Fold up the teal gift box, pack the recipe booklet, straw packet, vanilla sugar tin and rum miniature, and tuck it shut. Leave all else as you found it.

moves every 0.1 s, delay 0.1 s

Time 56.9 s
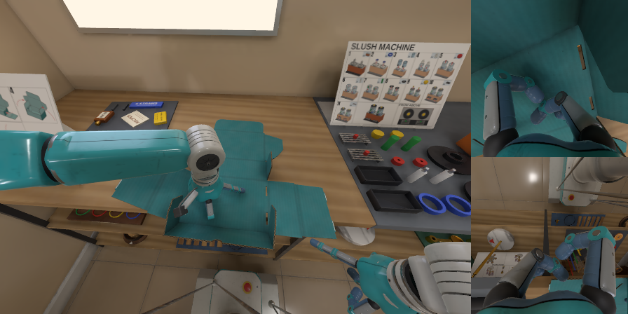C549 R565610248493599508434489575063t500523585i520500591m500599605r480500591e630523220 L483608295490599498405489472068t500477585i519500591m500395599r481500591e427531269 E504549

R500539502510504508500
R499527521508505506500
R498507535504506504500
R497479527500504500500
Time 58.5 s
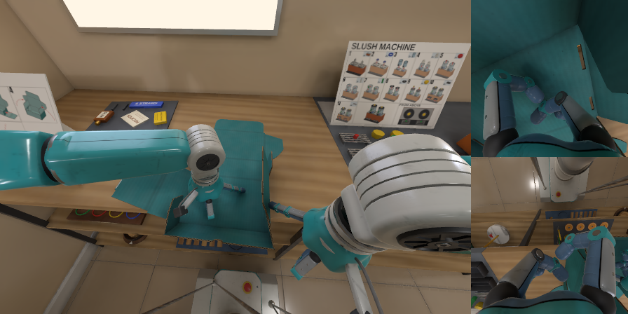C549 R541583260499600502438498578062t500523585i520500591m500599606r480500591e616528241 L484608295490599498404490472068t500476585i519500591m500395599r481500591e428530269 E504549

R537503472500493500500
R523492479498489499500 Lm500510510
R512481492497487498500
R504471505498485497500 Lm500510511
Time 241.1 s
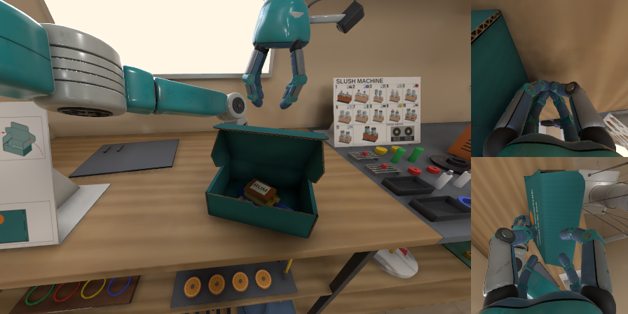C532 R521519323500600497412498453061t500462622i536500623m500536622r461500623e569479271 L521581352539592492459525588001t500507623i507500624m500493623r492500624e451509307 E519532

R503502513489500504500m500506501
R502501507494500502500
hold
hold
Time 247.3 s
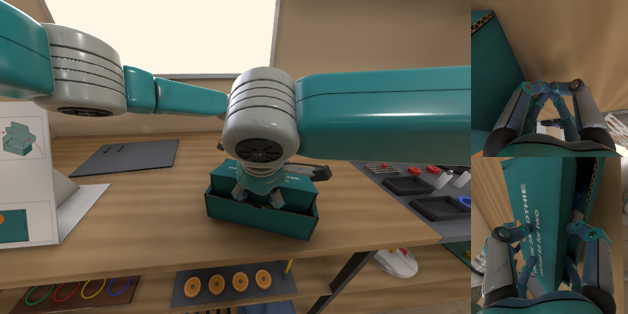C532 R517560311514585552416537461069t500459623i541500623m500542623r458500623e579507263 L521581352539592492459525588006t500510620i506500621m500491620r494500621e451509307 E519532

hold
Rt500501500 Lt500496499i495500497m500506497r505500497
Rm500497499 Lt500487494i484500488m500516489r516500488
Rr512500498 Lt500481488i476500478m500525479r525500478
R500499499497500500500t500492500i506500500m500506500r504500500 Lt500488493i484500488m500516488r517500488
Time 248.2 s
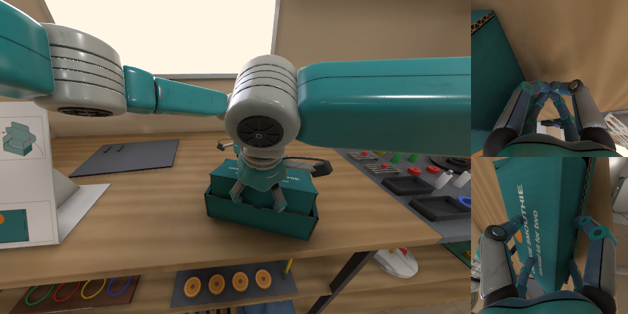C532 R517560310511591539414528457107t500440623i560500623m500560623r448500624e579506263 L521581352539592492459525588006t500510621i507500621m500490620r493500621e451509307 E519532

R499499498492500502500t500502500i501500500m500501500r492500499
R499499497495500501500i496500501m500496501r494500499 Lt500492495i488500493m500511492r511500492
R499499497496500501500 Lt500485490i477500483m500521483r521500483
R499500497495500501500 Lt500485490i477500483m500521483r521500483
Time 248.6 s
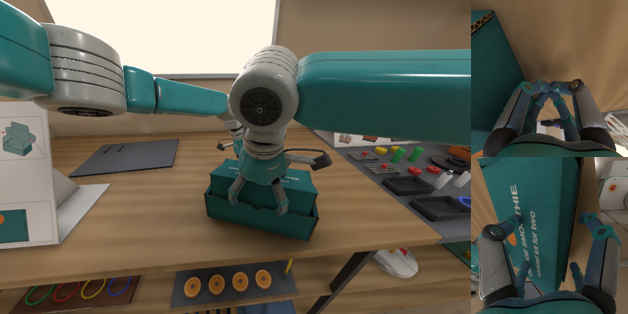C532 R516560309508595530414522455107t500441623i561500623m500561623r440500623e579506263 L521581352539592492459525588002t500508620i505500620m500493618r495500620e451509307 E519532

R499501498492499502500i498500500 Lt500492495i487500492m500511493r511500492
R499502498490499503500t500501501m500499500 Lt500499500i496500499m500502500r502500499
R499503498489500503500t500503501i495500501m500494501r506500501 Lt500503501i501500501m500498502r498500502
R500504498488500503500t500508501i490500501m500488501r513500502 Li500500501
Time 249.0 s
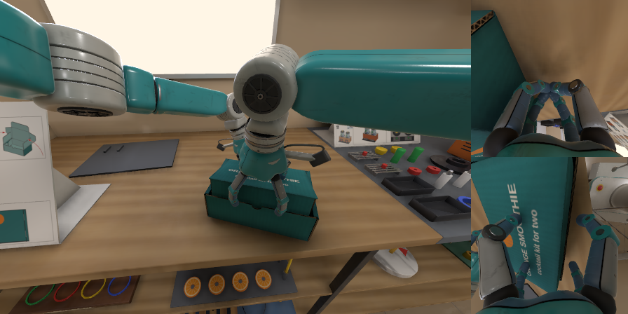C532 R516561308505598517413512452105t500440623i558500623m500559623r438500622e577506264 L521581352539592492459525588005t500509621i506500621m500491620r494500621e451509307 E519532

R500505498486500504500t500510501i486500501m500486501r517500502
R500506498487500504500i491500500m500492500r513500501 Lt500496498i494500497m500505497r505500497
R500506499491500502500t500502500i499500500m500499500r506500500 Lt500487493i483500488m500516489r516500488
R501506499494500501500t500497500i505500500m500505500r501500500 Lt500481487i475500477m500525479r524500478
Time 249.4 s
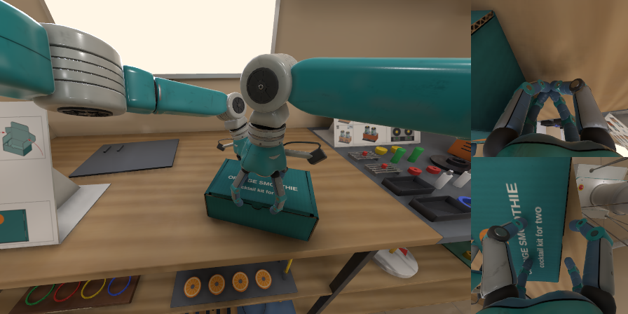C532 R516564307499600500413500451085t500449624i547500624m500547624r449500624e574507264 L521581352539592492459525588004t500508620i505500621m500492619r494500620e451509307 E519532

R501505499t500496500i507500500m500506500r498500500 Lt500488493i483500487m500516489r516500488
R500504499498500500500t500493499i510500499m500510499r492500499 Lt500496498i492500496m500507497r507500497
R500504499r491500499 Lt500503501i501500501m500498502r497500502
Rt500495499r490500499 Li501500501m500498502r498500502
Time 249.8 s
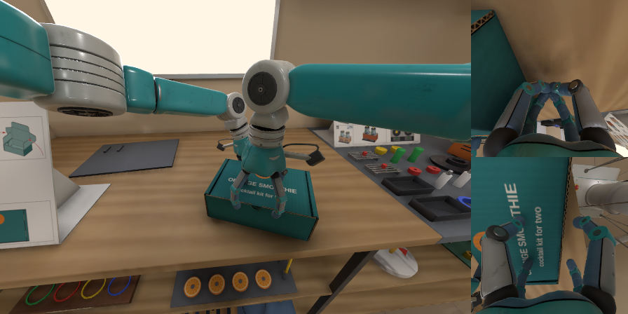C532 R516565308498600497413497451100t500442623i557500623m500556623r447500623e573507264 L521581352539592492459525588004t500509620i505500621m500492619r494500621e451509308 E519532

Rt500498500r489500500
R500504500499500499500r488500500
Rr488500499 Lt500492496i489500493m500511493r512500493
Rt500501500r487500499 Lt500484490i479500483m500521483r523500482
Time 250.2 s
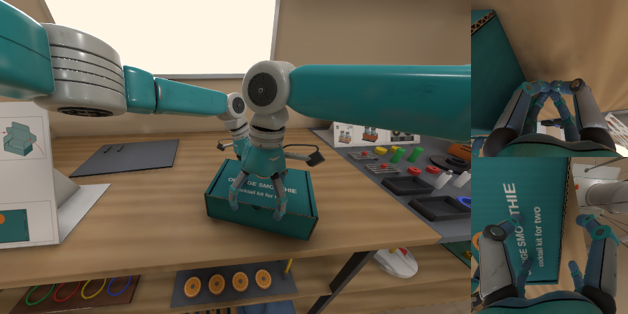C532 R516565308498600498413497451104t500440623i559500623m500558623r445500623e574507264 L521581352539592493459525588006t500510620i506500621m500491620r494500621e451509308 E519532

Rr487500499 Li478500482m500522483r523500482
Rr490500499 Lt500493495i488500491m500512492r514500491
R501503500 Lt500499500i497500499m500502500r504500499
Rr496500499 Lt500503501i502500501m500498502r500500501
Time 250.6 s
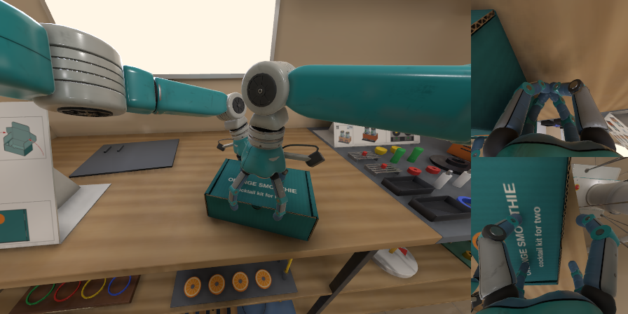C532 R516565307499600498413498451105t500440623i559500623m500558623r434500622e573507264 L521581352539592492459525588003t500508620i505500620m500492619r495500620e451509308 E519532

Rt500502501r499500500 Li501500501
Rr502500500
Rr503500501 Lt500495498i493500497m500507497r507500496
Rr505500501 Lt500487493i482500487m500517488r518500487
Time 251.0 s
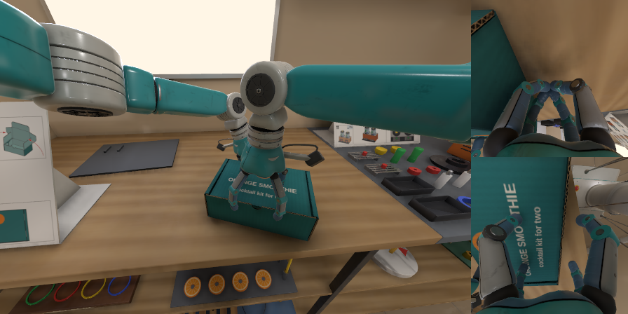C532 R516565307500600498413499451105t500440623i559500623m500558623r434500622e573507264 L521581352539592492459525588006t500510620i506500621m500491620r494500621e451509308 E519532

Rt500503501r506500501 Lt500481488i475500478m500525479r525500478
Rr507500501 Lt500489493i484500487m500516488r517500487
Rr508500501 Lt500497498i494500496m500506497r507500496
Rr508500501 Lt500503501i502500502m500498502r499500501
Rr508500501
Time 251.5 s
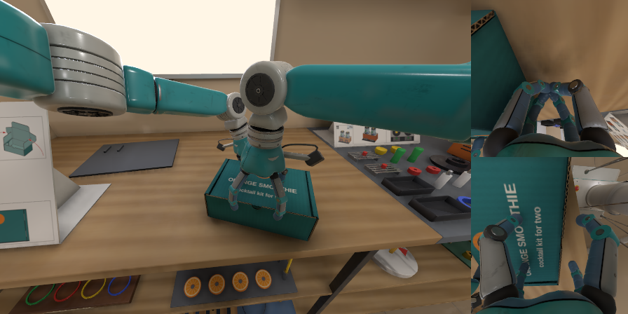C532 R516565307500600498413499451104t500441623i559500623m500558623r437500622e573507264 L521581352539592492459525588004t500509620i506500621m500491619r494500621e451509308 E519532

Rr508500502
Rt500503500r508500502
Rr508500502 Lt500494497i491500494m500509494r509500494
Rt500503500r508500502 Lt500486491i480500484m500519485r520500485
Lt500482487i476500478m500524479r525500478
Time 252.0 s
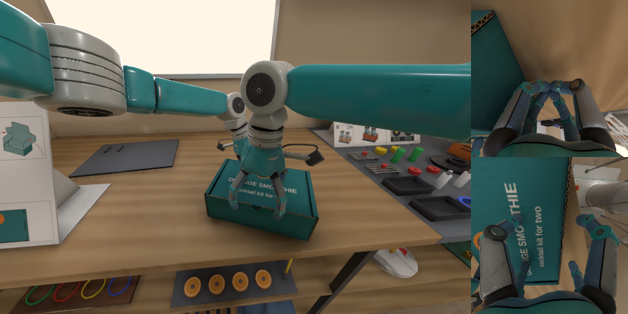C532 R516565308499600498413498451103t500441623i559500623m500558623r440500623e573507264 L521581352539592492459525588004t500509620i506500621m500492619r495500621e451509308 E519532

Lt500489493i483500487m500517488r518500487
Rr508500501 Lt500496498i492500496m500507496r508500495
Lt500503502i502500502m500498502r499500502
Lm500498502r498500502
Rr509500501 Lr499500501
hold
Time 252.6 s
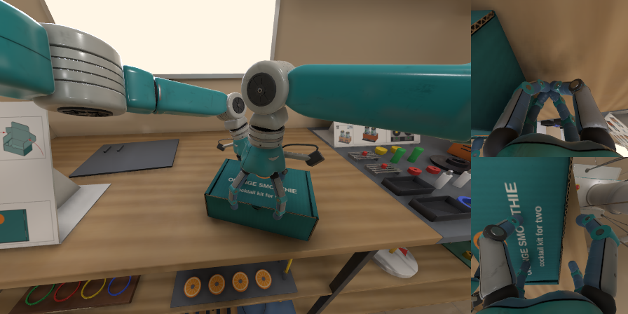C532 R516565308499600498413498451103t500442623i559500623m500558623r441500623e573507264 L521581352539592492459525588008t500511621i507500622m500490620r493500622e451509308 E519532

Lt500492496i490500494m500510494r510500493
Rt500501501 Lt500484491i480500484m500520485r521500484
Lt500483489i478500481m500522482r522500481
Rr508500502 Lt500491495i487500491m500512492r513500491
Lt500498499i497500499m500503499r504500498
Lt500502501i502500502m500498502r498500502
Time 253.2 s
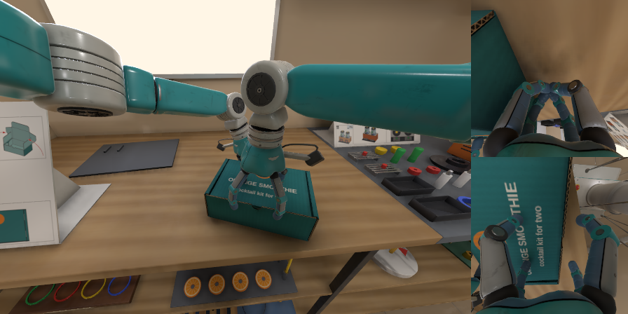C532 R516565308499600498413498451103t500442624i559500623m500558623r442500624e573507264 L521581352539592492459525588006t500510621i507500621m500491620r494500621e451509308 E519532

Rt500501500
Rr506500501
hold
Lt500493495i490500493m500510494r510500493
Rt500501500 Lt500485490i480500484m500520485r520500484
Rr505500501 Lt500484489i478500481m500522482r522500481
Lt500491495i487500491m500512492r513500491
Lt500499499i497500499m500503499r503500499
Rr504500501 Lt500502501i502500502m500498502r498500502
R501503498 L499498500t500502501i502500502m500498502
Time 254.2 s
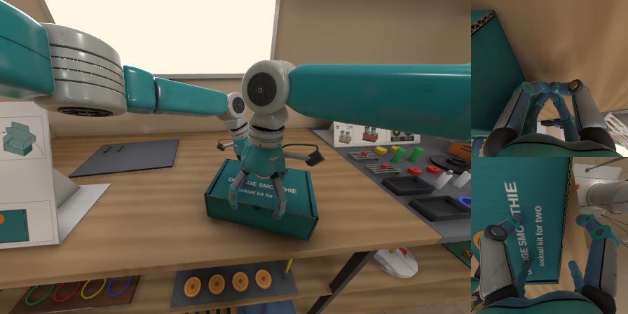C532 R516565308498600498413498451103t500442623i559500623m500558623r442500623e574507264 L521581352539592492459525588004t500509620i506500620m500492619r494500621e451509308 E519532

R501495498 L495492505499499501500t500506501i507500502m500493502r493500502
R501485499t500500499 L490483510499497501500t500516502i520500503m500481503r480500503e494488507
R501477500t500499500r501500500 L483472509500498502500t500522501i528500502m500474502r472500502e480483512
R502476498t500499500r497500499 L476463506501499503500t500518501
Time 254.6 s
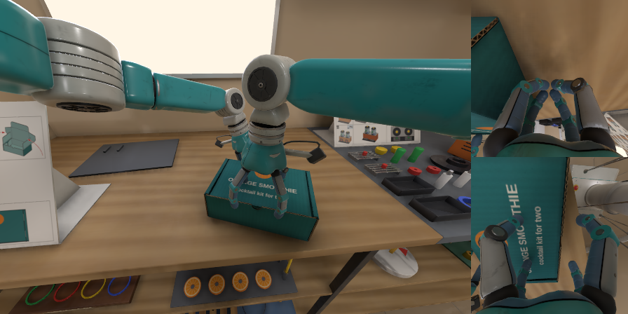C532 R516561307499600497413497451103t500442623i559500623m500558623r446500624e574505264 L518577354538592493457525587026t500520622i517500624m500480622r483500624e447504310 E519532

R514479491502500499500r496500499e522492500 L472460504501500504500i513500500m500488500r487500500
R530482485505500498500 L471458503501500505500t500503500m500496500
R539484481507500498500 L471461496502500505500i501500499m500500501r499500499
R540484480507500498500 L469467488504499505500t500499500i499500499m500501500r501500499
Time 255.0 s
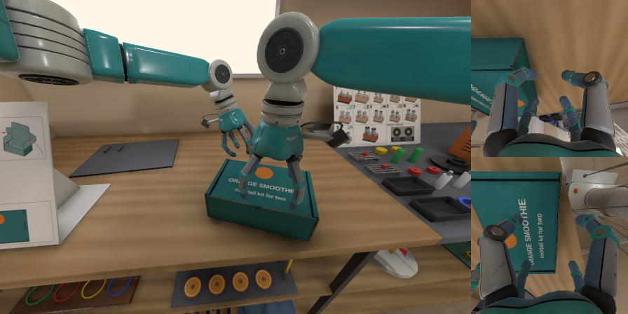C532 R525553303501600502413502451104t500441623i559500623m500558623r442500623e588503262 L506560356532595495455520587055t500533623i535500624m500465623r466500624e431495314 E519532

R538484480506500498500 L465473479507499505500m500502500
R538484480506500498500 L464477472508500505500i499500500r501500500
R539484480506500498500 L465479468508500505500i499500500m500502500
R537485481506500498500 L467480469508500505500r501500500
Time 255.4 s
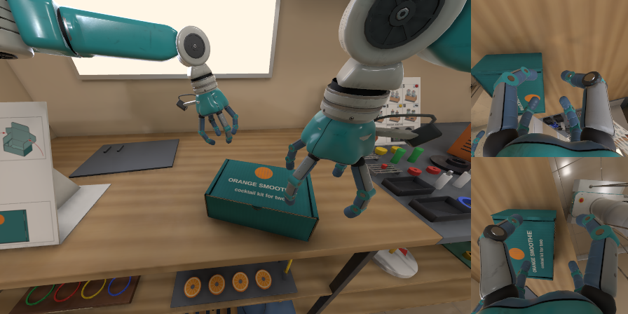C532 R542546295503599513413509451104t500441623i559500623m500558623r442500623e607501254 L491549347525597505452507588053t500532623i534500623m500466623r467500623e410487312 E519532

R523490488 L478486480505500503500i499500500
R508495495
L499499499i499500500m500501500r501500500
R499500500500500500500
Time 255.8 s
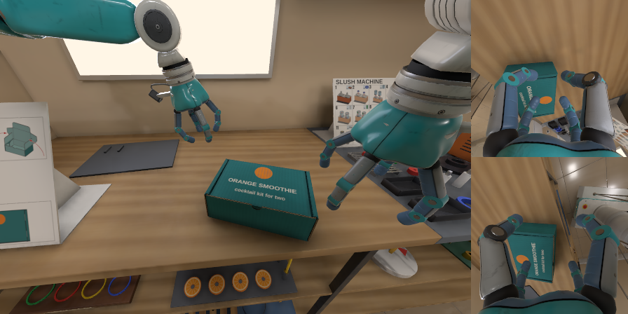C532 R551543291505598517413512452104t500441623i559500623m500558623r442500623e613499251 L483544341521597512452500588052t500532623i533500623m500467623r467500623e404484310 E519532

R499499499
hold
hold
hold
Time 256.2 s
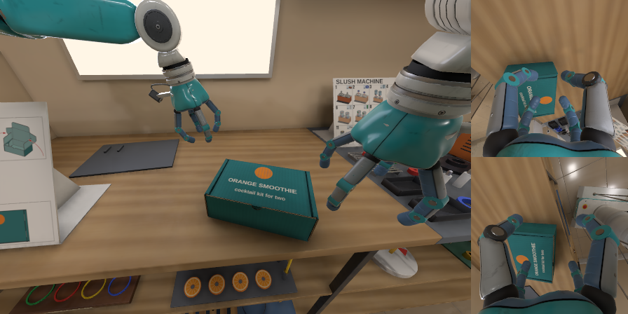C532 R550543291505598517413512452104t500441623i559500623m500558623r442500623e613499251 L483544341521597511452500588051t500532623i532500623m500468623r468500623e404484310 E519532

hold
hold
hold
hold
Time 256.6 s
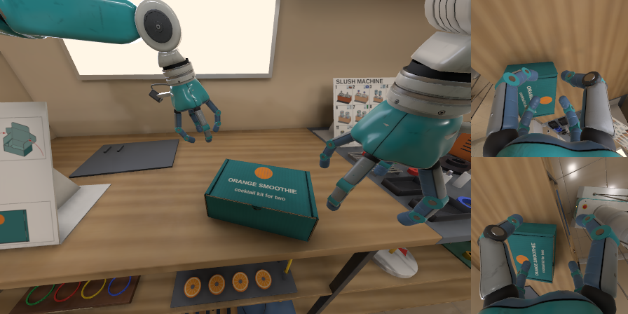C532 R550543291505598517413512452104t500441623i559500623m500558623r442500623e613499251 L483544341521597511452500588051t500532623i532500623m500468623r468500623e404484310 E519532

hold
hold
hold
hold
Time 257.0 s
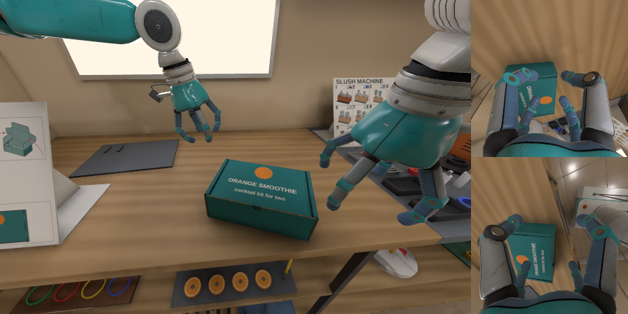C532 R550543291505598517413512452104t500441623i559500623m500558623r442500623e613499251 L483544341521597511452500588051t500532623i532500623m500468623r468500623e404484310 E519532

done
